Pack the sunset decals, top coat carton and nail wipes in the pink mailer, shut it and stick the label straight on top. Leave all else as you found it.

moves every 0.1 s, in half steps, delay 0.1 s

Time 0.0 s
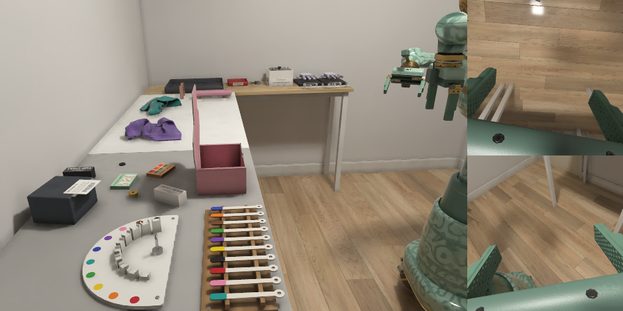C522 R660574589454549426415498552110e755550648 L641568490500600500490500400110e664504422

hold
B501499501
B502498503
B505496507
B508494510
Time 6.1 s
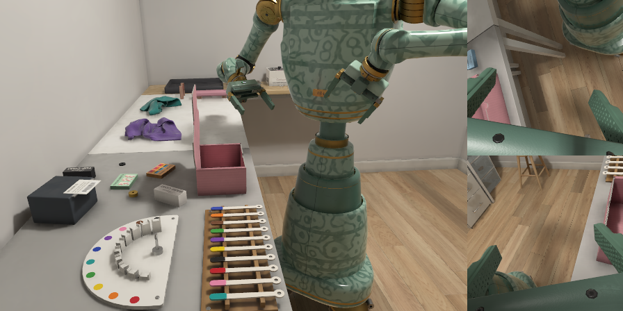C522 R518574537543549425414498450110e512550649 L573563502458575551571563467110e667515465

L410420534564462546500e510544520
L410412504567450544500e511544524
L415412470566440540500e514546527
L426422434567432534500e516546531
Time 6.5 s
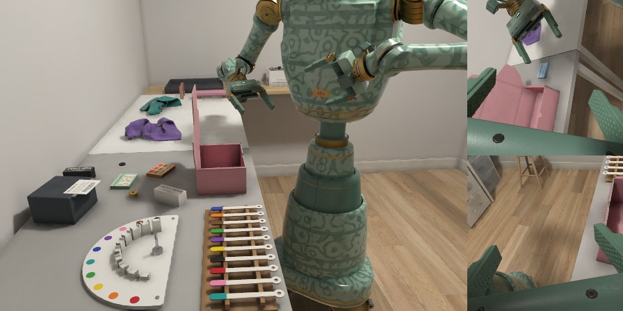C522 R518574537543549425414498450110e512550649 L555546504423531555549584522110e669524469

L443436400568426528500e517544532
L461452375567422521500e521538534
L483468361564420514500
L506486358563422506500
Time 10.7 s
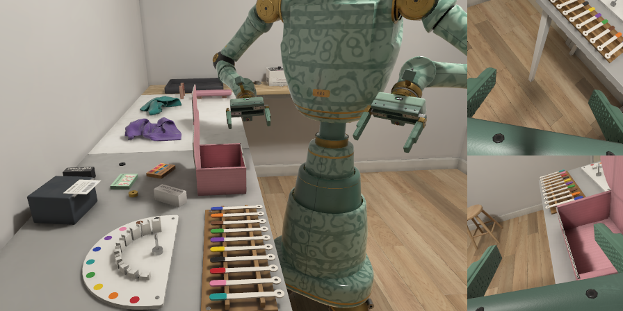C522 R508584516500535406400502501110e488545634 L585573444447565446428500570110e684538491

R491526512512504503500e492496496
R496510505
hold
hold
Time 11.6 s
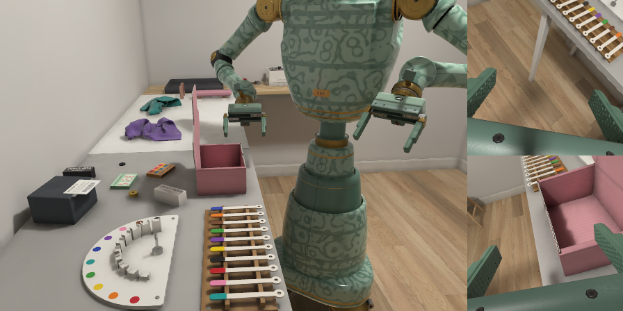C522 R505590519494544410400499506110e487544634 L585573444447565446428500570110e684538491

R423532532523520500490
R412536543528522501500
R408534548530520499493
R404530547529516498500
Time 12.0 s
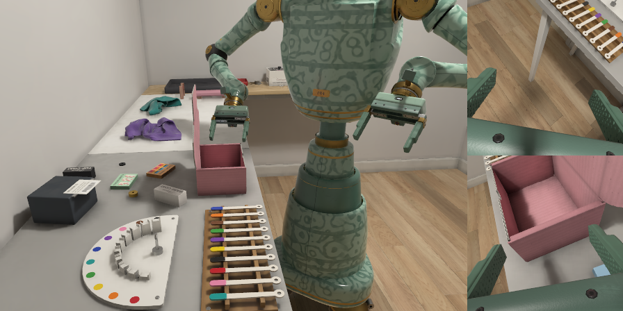C522 R487597527481560422402497521091e480536635 L585573444447565446428500570110e684538491

R402524541526512498494
R400516527522508498500
R398508516519506498496
R399500500513506497500
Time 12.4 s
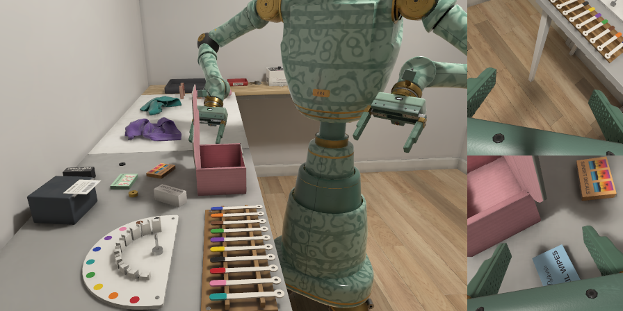C522 R469600533478570432404496527081e474528634 L585573444447565446428500570110e685538491

R402492482508506497500
R414484458500506497500
R426478441494508499500
R445482426490510500500
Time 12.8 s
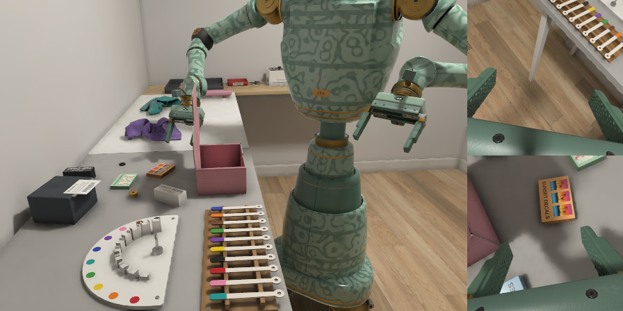C522 R449598528477573436405497531081e469523627 L585573444447566446428500570110e684538491

R461490424490510500500
R476500437492510499500
R488506459494508499500
R497504480
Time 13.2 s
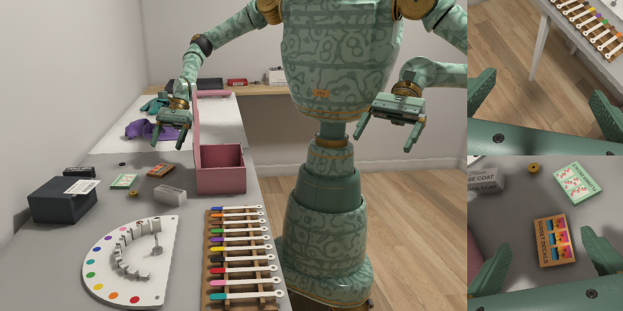C522 R442597514473569433407500537081e468528617 L585573444447566446428500570110e684538491

hold
R502500499
hold
R500502500
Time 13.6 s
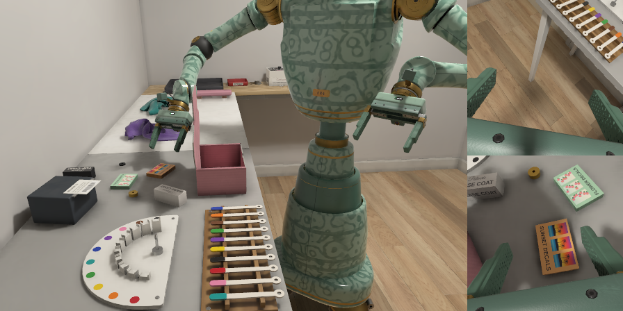C522 R441597512472569433408500538081e469530614 L585573444447565446428500570110e685538491

R496510498
R492524496500500500497
R487540493
R484552489498500501497
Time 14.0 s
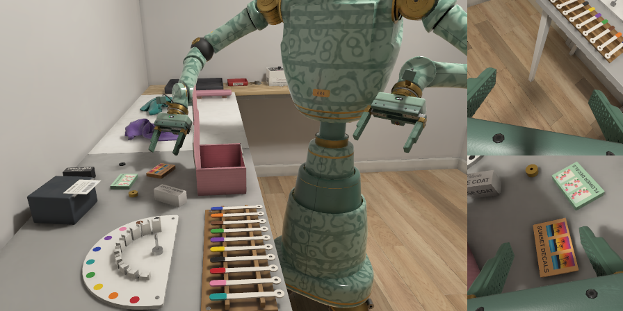C522 R440601512472569433408500538078e469531613 L585573444447566446428500570110e685538491

R487552490e515532471
R493544491500500500497e513526475
R497530492e510518480
R499518496
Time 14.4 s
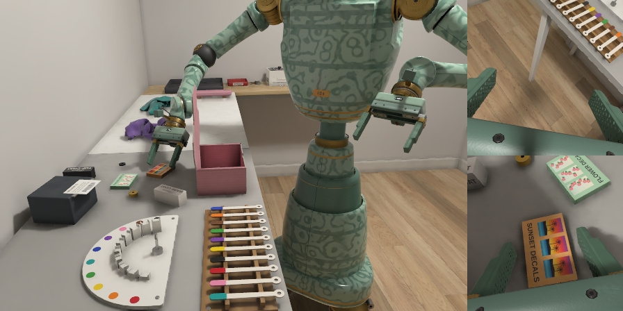C522 R438611509472568433408500538072e472537607 L585573444447566446428500570110e685539491

R499508498
R500504500500500500497
hold
R501498502500500500497
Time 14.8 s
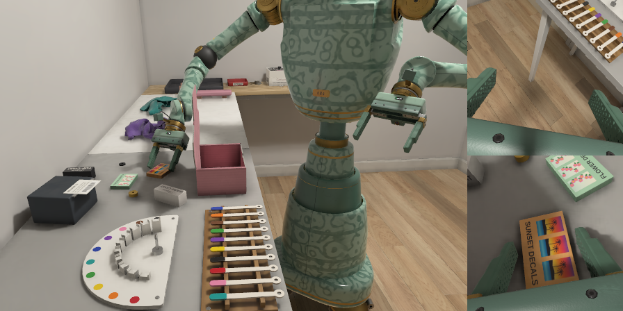C522 R438613509472568433408500538069e472538605 L585573444447565446428500570110e685539491

hold
R500498500501500502497
R500500500
R500500500500500500497
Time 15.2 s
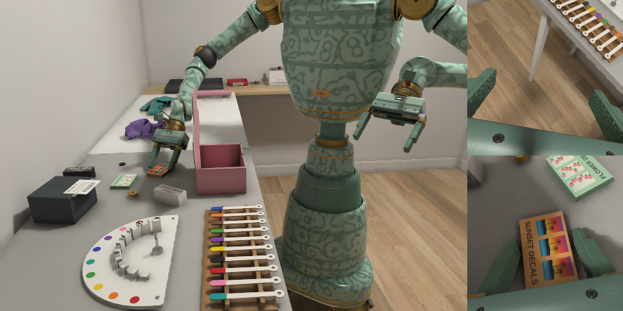C522 R438612509472569433408499538063e472538605 L585573444447566446428500570110e685539491

hold
R500498500500500500497
hold
R500498500500500500497
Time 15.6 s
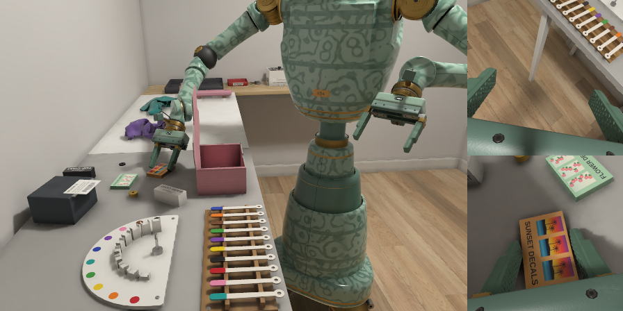C522 R438613509472569433408499538057e472538605 L585573444447566446428500570110e685539491

hold
R501500502500500500497
R501500502
R501498502
R500492500
R500480500
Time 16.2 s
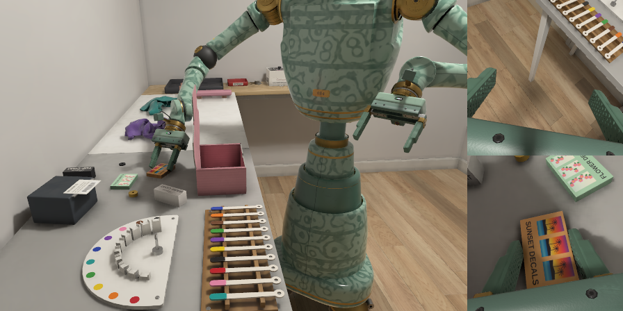C522 R438612509472569433408499538055e472538606 L585573444447566446428500570110e685539491

R500462503499502498500
R499448511500504497500
R497442532505512494500
R498442552509520488500
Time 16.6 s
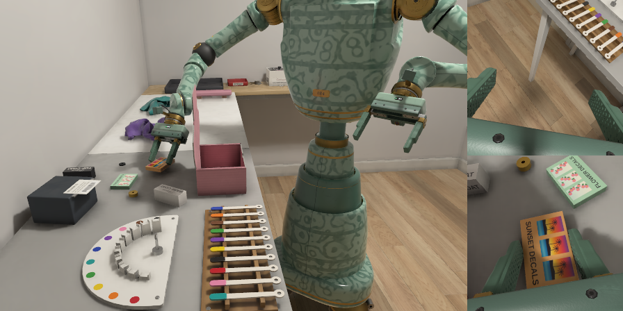C522 R438606510472569433408500540055e470535609 L585573444447566446428500570110e685539491

R505452575511526481500
R514462590516528478500
R529470596520530477500
R545476594523532477500
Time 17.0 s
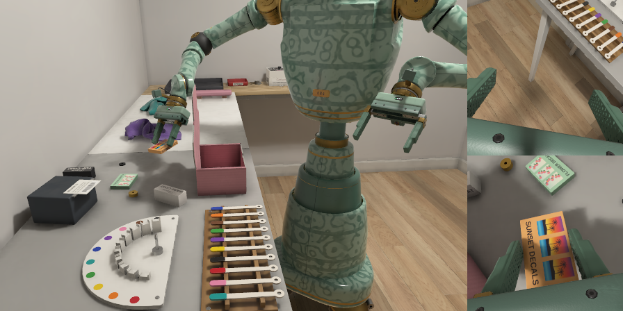C522 R439595526470578446418508557055e467522623 L585573444447565446428500570110e685539491

R562480586524532479500
R574482572525532480500
R585482553525532483500
R587482534525530486500
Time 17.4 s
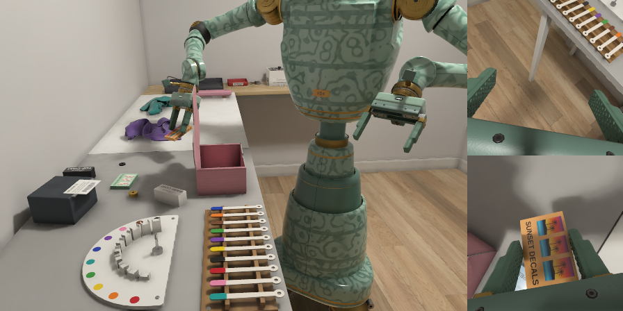C522 R452590542472590466434507575055e467516629 L585573444447565446428500570110e685539491

R587482511523528490500
R583482493519528495500
R578482473516528501500
R572482456512526503500
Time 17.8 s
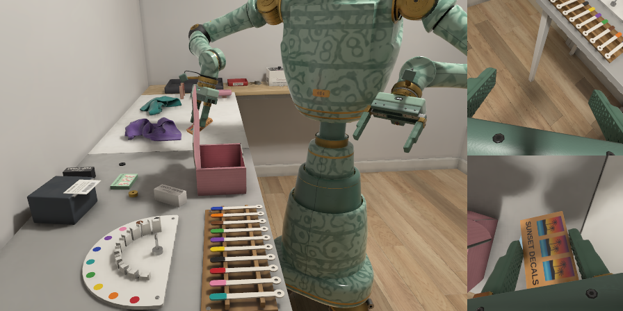C522 R468587545472595483449501586055e466521623 L585573444447566446428500570110e685539491

R566482438508524504500
R558480425505524506500
R546482413502524509500
R537484408497524510500
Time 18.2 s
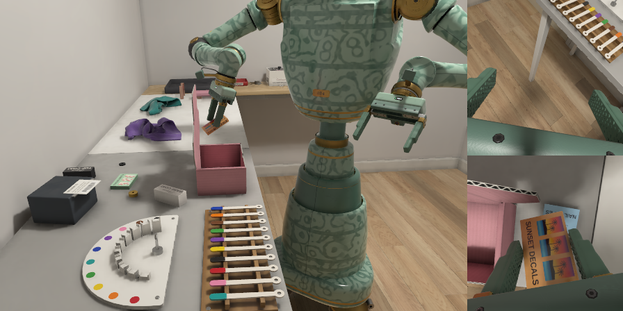C522 R481583533468595495466494594055e468531601 L585573444447566446428500570110e684539491

R526486404494524512500
R517488401491522512500
R508494403490520510500
R501500410490520510500
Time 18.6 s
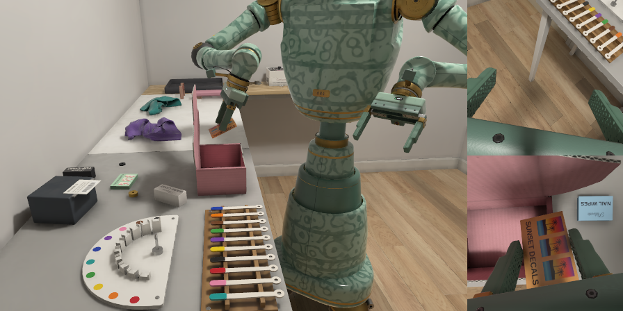C522 R487580513460592498482494598055e474534577 L585573444447566446428500570110e684539491

R498504433492516509500
R497506457494512505500
R497504480494506502500
R498502494
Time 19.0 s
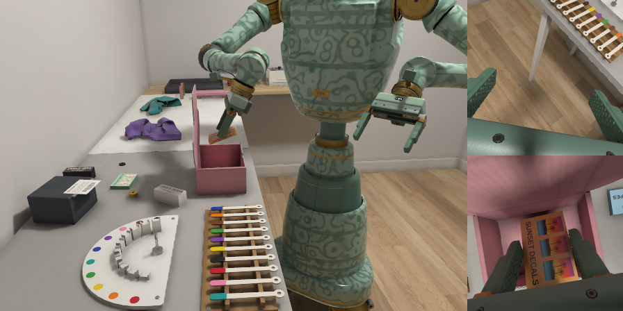C522 R487581498455589499495498600055e481534564 L585573444447566446428500570110e684539491

hold
R500500503500500500500
hold
hold
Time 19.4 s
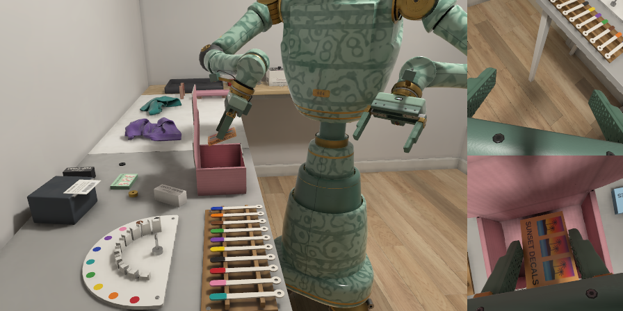C522 R487581497454589498496500600055e482534564 L585573444447566446428500570110e685539491

R498512501500500497500
R497526500
R493546501501500494500
R491562502500500490500
R490570503500500490500
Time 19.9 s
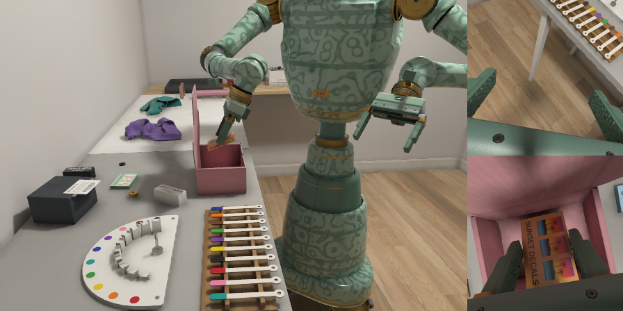C522 R486587497456590499496499600055e482536565 L585573444447566446428500570110e685539491

R492570503498500491500
R497566502
R498558501500500497500
R503550500
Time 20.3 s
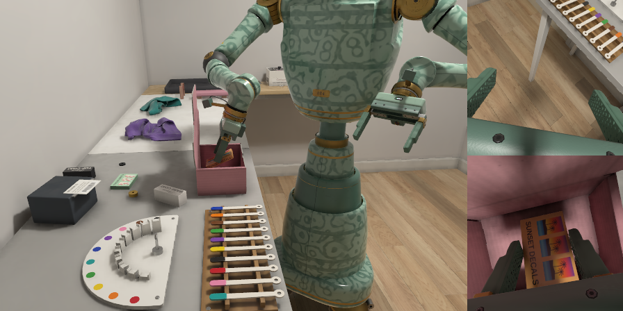C522 R484601498462592499496500600055e485541567 L585573444447566446428500570110e685539491

R506540501
R511532501
R511526501
R507520502
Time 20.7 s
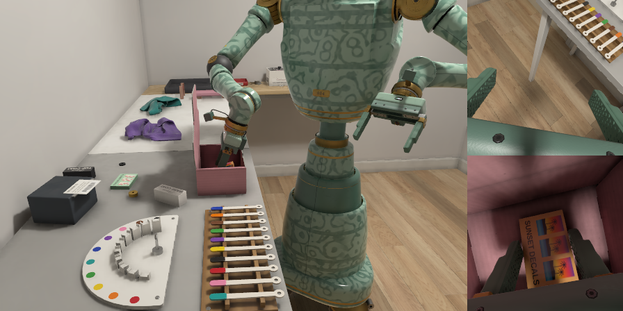C522 R486610498462593499496499600055e488544566 L585573444447566446428500570110e685539491

R503512500
R503506500
R501502502499500498512
hold
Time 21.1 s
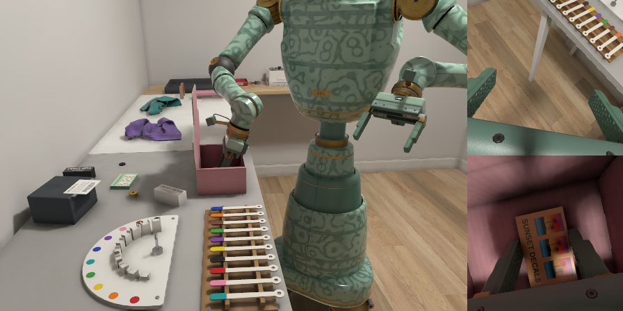C522 R487613498462592499496499600057e489545566 L585573444447565446428500570110e685539491

R500500500500500500500
hold
R500498500
R497490500
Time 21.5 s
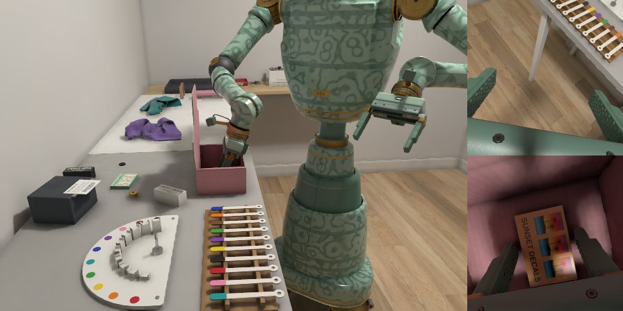C522 R487613498462593499496500600067e489545566 L585573444447565446428500570110e685539491

R496480501
R493464501
R492450499
R490436500
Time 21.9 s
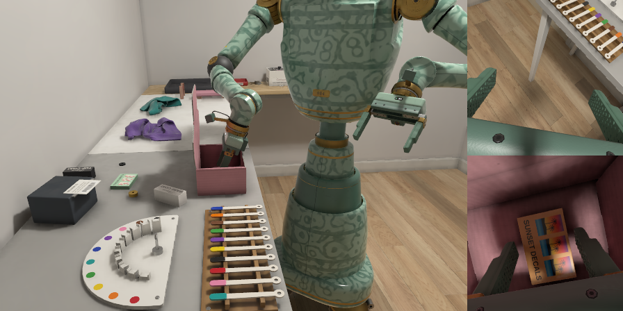C522 R486609498462593499496500600067e488544567 L585573444447566446428500570110e685539491

R492428503
R493422513498500504500
R495426526496500511509
R492448552490498520500
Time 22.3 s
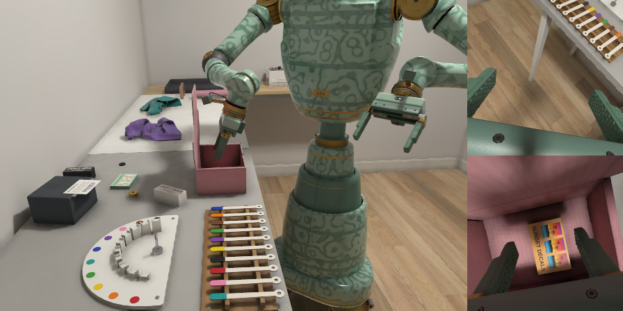C522 R484595499462592498496501600067e483539568 L585573444447565446428500570110e685539491

R491470573484494528519
R490492589482492532500
R492502597485492532506
R493508602495498529500
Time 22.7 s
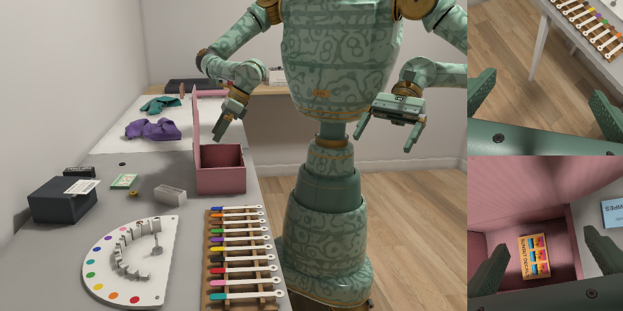C522 R482588514444581486490511599094e475540586 L585573444447565446428500570110e685539491

R491510603504506525500
R487518597512514521500
R484526586516518518500
R484528564514518512500
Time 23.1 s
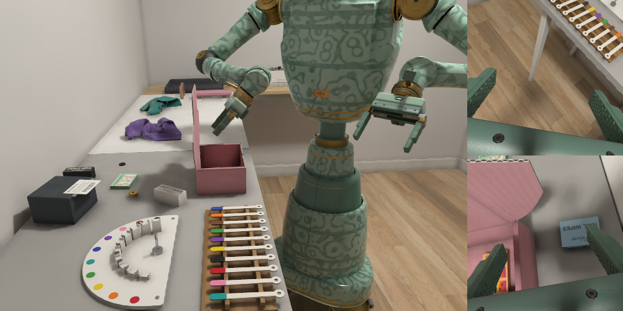C522 R481589532431572489492508599094e475542596 L585573444447565446428500570110e685538491

R487524538511512507500
R492514516505506504500
hold
hold
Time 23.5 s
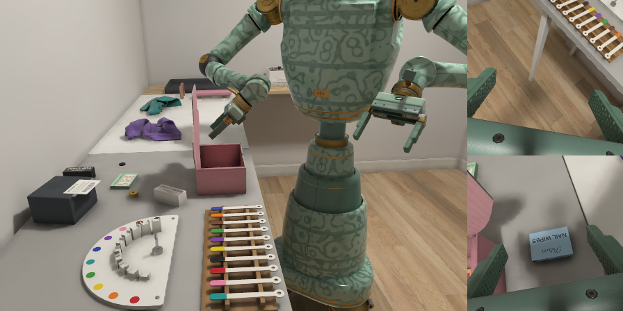C522 R478594542427568501500500600094e478545600 L585573444447566446428500570110e685539491

hold
R496508501
R490522500
R484540499
R480552500500502500497
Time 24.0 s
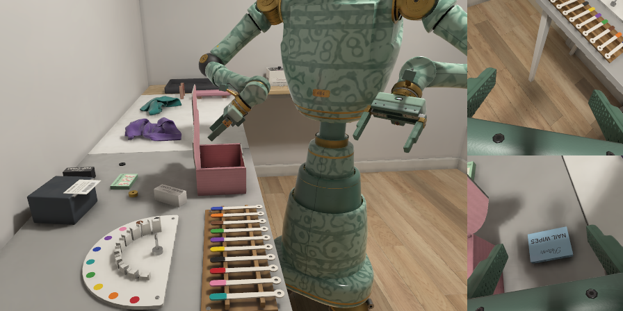C522 R477597541427568501501500600094e477544599 L585573444447565446428500570110e685539491

R480554500
R484550499499500498497
R489542499
R491534502500500500497
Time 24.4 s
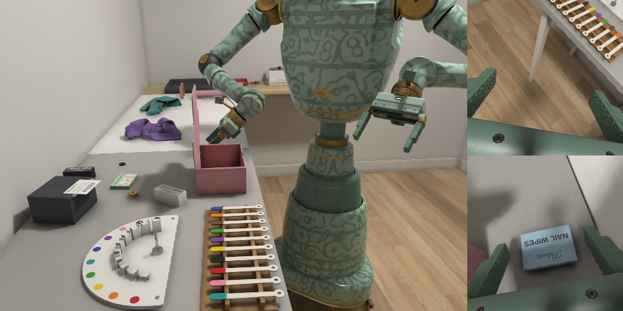C522 R473608541427568501502500600088e477545597 L585573444447566446428500570110e685539491

R494524502
R498516501
R500508500
hold
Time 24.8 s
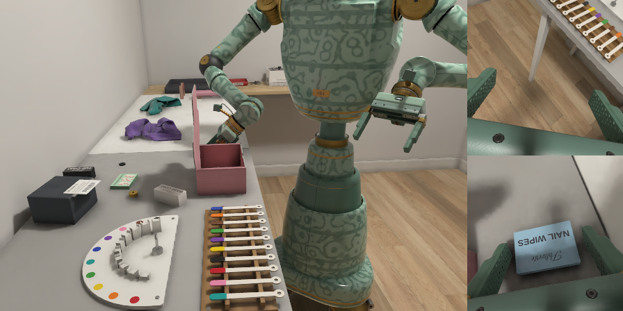C522 R472613541426568502502499600085e478545597 L585573444447566446428500570110e685539491

hold
R500498500500500500497
hold
R500500500500500500497
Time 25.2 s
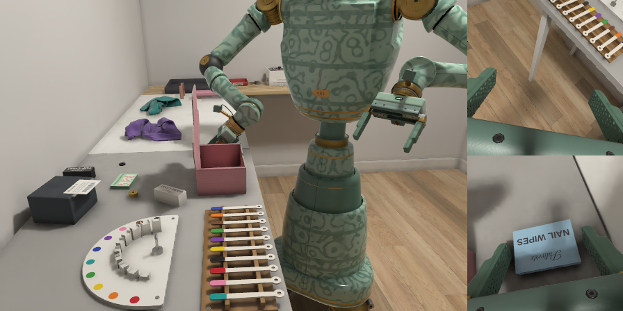C522 R471613541426568502502499600082e478545597 L585573444447566446428500570110e685539491

hold
R500500500500500500497
hold
R501498502500500500497
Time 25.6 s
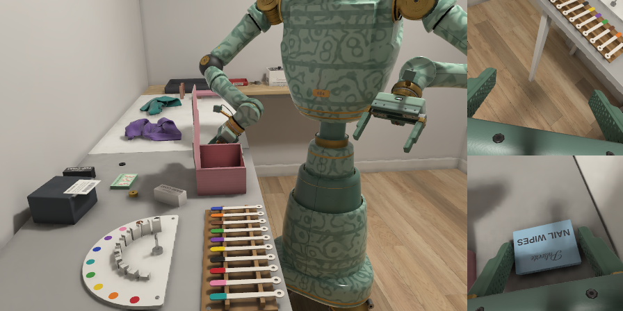C522 R471613541427568502502499600076e478545597 L585573444447566446428500570110e685539491

hold
R500500500500500500497
R500500500
R500500500500500500497
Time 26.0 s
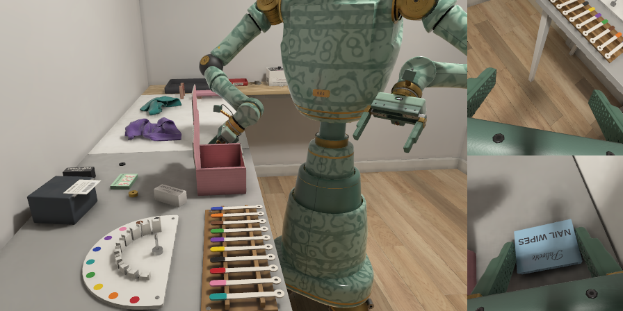C522 R471613541427568502502499600070e478545597 L585573444447565446428500570110e685539491

hold
R500498500
R500490500
R500478500
R503460500499498498500
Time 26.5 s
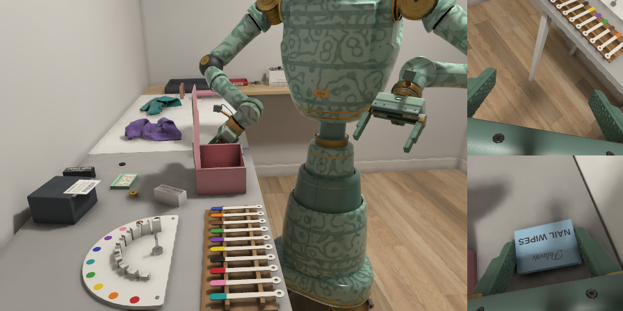C522 R472613541427568502502499600069e478545597 L585573444447566446428500570110e685539491

R509442498499498496500
R521426494497492490500e480476513
R535420483496488482500e478472507
R546422464496484478500
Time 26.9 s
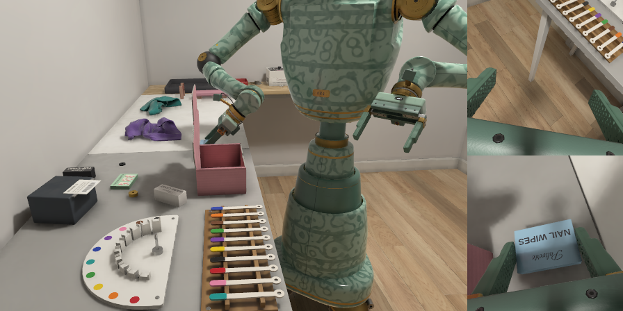C522 R475600540431572497497501600069e474540600 L585573444447566446428500570110e685539491

R551432442494484476500
R544446420494490479500
R532460404496496485500
R520470396500502490500
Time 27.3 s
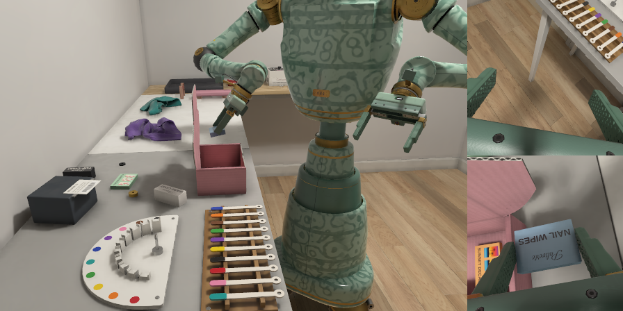C522 R483588530442581489489506599069e473539594 L585573444447565446428500570110e685539491

R513476393504506492500
R508486400507508492500
R504494408508508494500
R503502432506506495500
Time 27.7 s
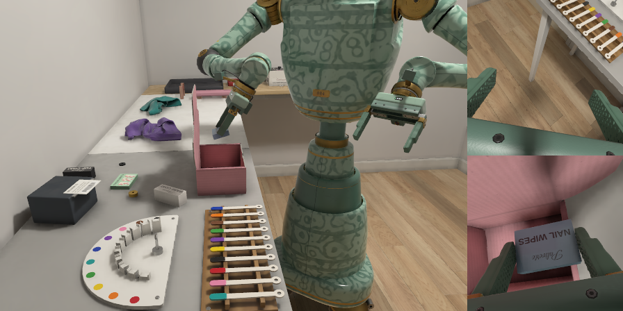C522 R487583506448585494494503600069e481539570 L585573444447566446428500570110e684539491

R502506458505502496500
R499506483
R499502496500500500500
hold
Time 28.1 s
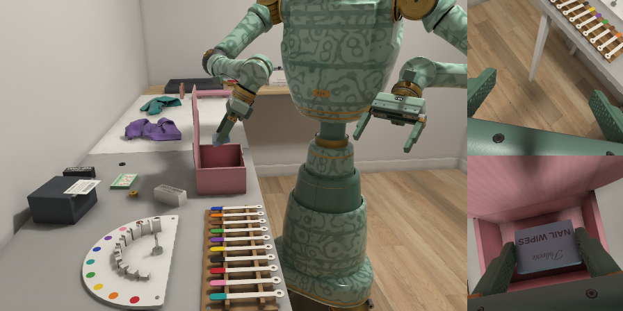C522 R487584498450587498496499600069e484538565 L585573444447566446428500570110e684539491

hold
R497510500499500498500
R494526499499500496500
R491546502501500492500
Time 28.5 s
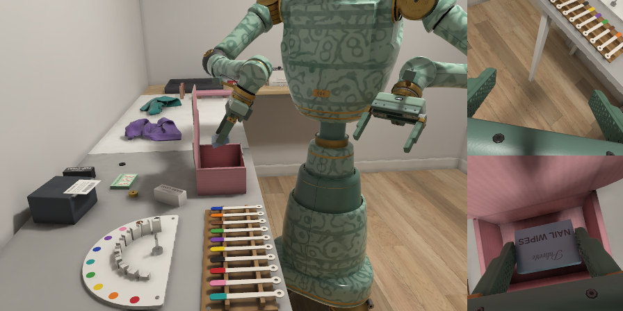C522 R486585498450587498496500600069e484538565 L585573444447565446428500570110e685539491

R490560503501500489500
R490566503500500490500
R491566502499500493500
R496560501
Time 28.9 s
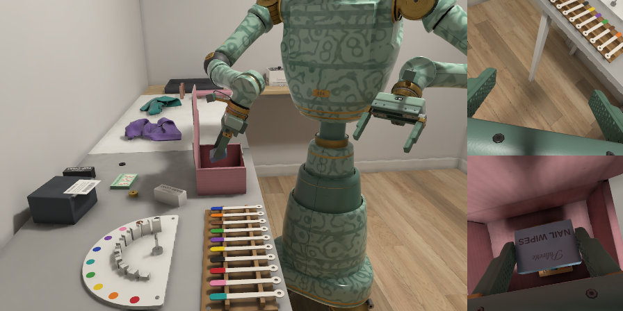C522 R484598498456590499496499600069e485541567 L585573444447566446428500570110e685539491

R502550499
R507540499499500498500
R508532501
R507520502
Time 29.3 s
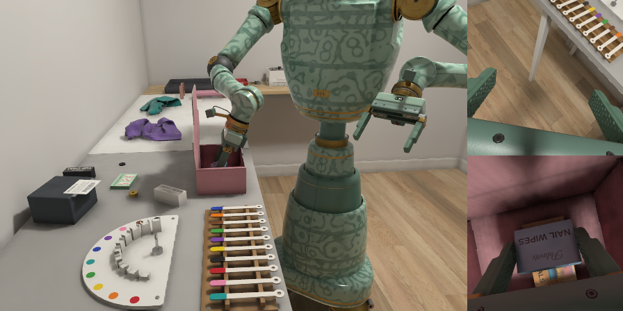C522 R485608498458591499496500600069e488544567 L585573444447566446428500570110e685539491

R505514504
hold
R501504502500500500512
hold
